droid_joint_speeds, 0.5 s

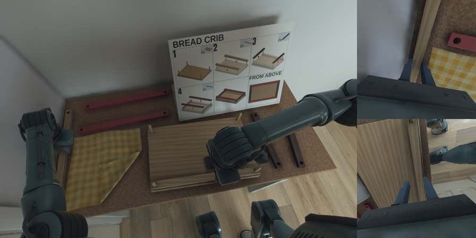R joints 88 -7 -89 95 -93 92 11, 314 125 91, 1 -1 -100, -100 -2 -1, 36. L joints 71 58 -72 43 67 -79 -15, 508 635 19, 2 26 -97, -2 -97 -26, 23. Torso joints 311. Base. Camera 208 243 639, 48 -7 -88, -19 -98 -3

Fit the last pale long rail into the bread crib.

[0.07, 0.46, 0.00, 0.41, 0.04, 0.08, -0.74, 0.68, 0.23, 0.15, -0.07, 0.33, 0.01, -0.26, 0.08, 1.00, 0.002, 0.001, 0.000, -0.001]
